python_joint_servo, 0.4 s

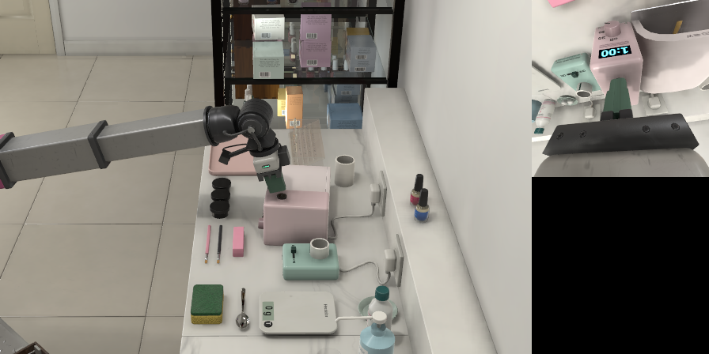R joints -34 106 237 247 4 -91 -8, 787 592 148, 17 20 -96, -68 73 4, 0. Camera 1889 -554 1145, -60 61 -52, 71 70 0
arm.servo_j([-0.596, 1.844, 0.237, 0.247, 0.074, -1.584, -0.134])
arm.gripper.move(0.000)

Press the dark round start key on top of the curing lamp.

arm.servo_j([-0.606, 1.823, 0.251, 0.261, 0.035, -1.605, -0.145])
